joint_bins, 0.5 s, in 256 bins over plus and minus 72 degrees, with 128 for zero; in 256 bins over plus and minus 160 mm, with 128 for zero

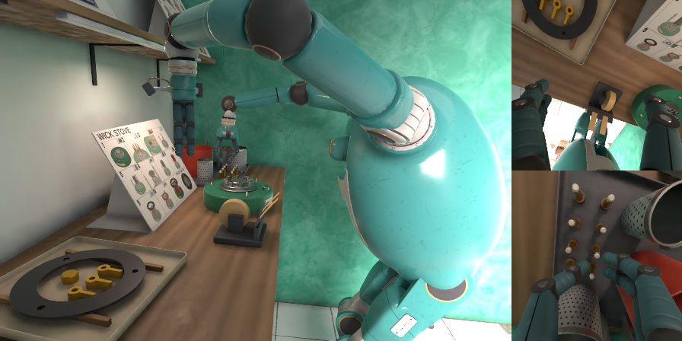R joints 106 60 -98 53 113 -74 -13, 645 -350 88, 5 5 -100, 90 44 7, 17, tips 0 -18 145, 12 16 146, -12 16 146. L joints 128 80 -94 96 -67 91 -19, 501 287 263, 1 0 -100, 50 -87 1, 126, tips 0 75 145, 12 -74 147, -12 -74 147. Torso joints 434. Base. Camera 148 945 386, 26 -94 -24, -96 -27 4

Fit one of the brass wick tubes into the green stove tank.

123 125 126 124 132 135 125 34 128 128 128 128 128 128 128 128 128 128 128 128 128 128 128 128 255 128 128 128 128 128 128 128 128 128 128 128 128 128
